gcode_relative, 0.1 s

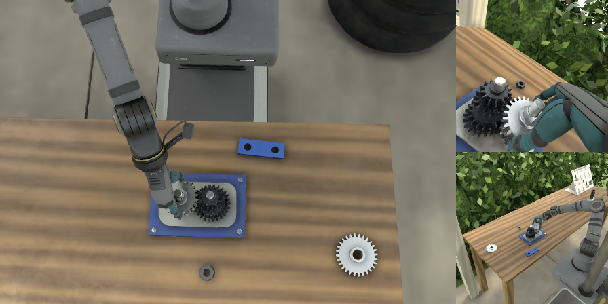R 528 -20 90, 0 28 -96, 100 0 0, 46, tips 12 0 105, 13 79 106, 5 38 53. Base. Camera 708 86 1035, -28 -1 -96, -3 100 0

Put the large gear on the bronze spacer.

G91 G1 X-0.2 Y-0.2 Z-0.8 A0.0 B0.0 C0.0 S43.6
M100 (thumb) 0.0 -5.0 0.0
M100 (index) -0.8 3.3 -0.1
